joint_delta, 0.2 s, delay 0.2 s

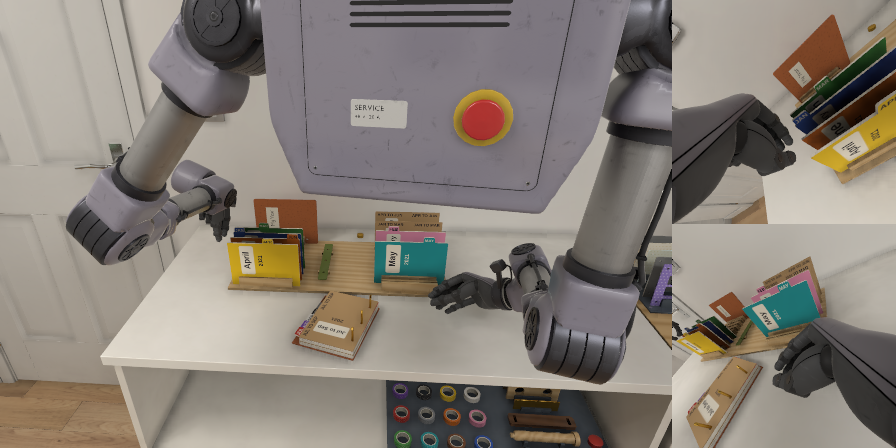R joints -12 -5 93 59 -59 -6, 352 -32 82, -19 86 -47, 98 13 -15, 4, tips 15 37 125, 21 57 125, 5 57 125, -12 57 122, -30 58 110. L joints -14 39 96 21 -45 21, 421 518 143, 2 9 -100, -99 -16 -3, 8, tips 15 -35 124, 21 -58 125, 5 -59 126, -11 -40 65, -27 -38 59. Torso joints 713. Base. Camera -479 -27 690, 86 23 -46, 25 -97 -2

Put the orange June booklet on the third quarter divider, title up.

Rt500500500i500500500m500499500r500500500l500500500 L510486502494482491499t500499500i500500500m500500500r500500500l500500500 B500500500
